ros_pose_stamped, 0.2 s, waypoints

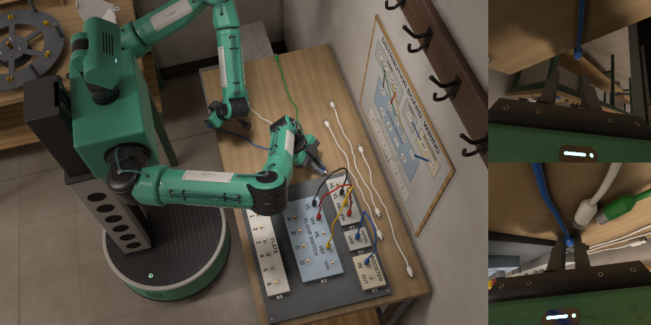R 659 -205 4, 50 -45 -74, 67 74 0, 13. L 331 90 40, -43 50 -75, -75 -66 -1, 32. Base. Camera 347 -995 1542, 4 50 -87, 97 -22 -9
right_pose: {position: {x: 0.6588, y: -0.2054, z: 0.0036}, orientation: {x: 0.334, y: 0.870, z: -0.130, w: 0.338}}
right_gripper: {position: 0.0134}
left_pose: {position: {x: 0.3308, y: 0.0897, z: 0.0395}, orientation: {x: -0.853, y: 0.385, z: 0.319, w: 0.148}}
left_gripper: {position: 0.0322}
base: {forward: 0.0000, left: 0.0000, turn_left: 0.000}

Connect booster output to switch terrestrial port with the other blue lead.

right_pose: {position: {x: 0.6678, y: -0.2092, z: 0.0180}, orientation: {x: 0.331, y: 0.872, z: -0.131, w: 0.336}}
right_gripper: {position: 0.0000}
left_pose: {position: {x: 0.3348, y: 0.0857, z: 0.0423}, orientation: {x: -0.852, y: 0.388, z: 0.318, w: 0.149}}
base: {forward: 0.0000, left: 0.0003, turn_left: 0.000}
